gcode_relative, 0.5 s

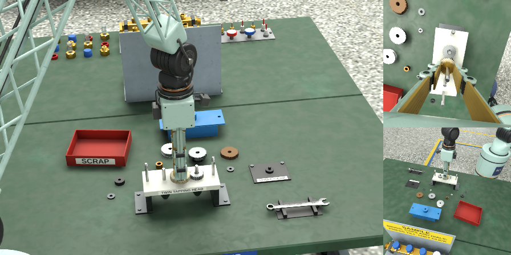R 98 -626 116, -1 0 -100, -79 61 1, 34. Base. Camera -879 233 1137, 60 -56 -57, -69 -72 -3

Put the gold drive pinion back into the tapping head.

G91 G1 X-0.3 Y-0.5 Z-1.1 A0.0 B0.1 C0.5 S49.0
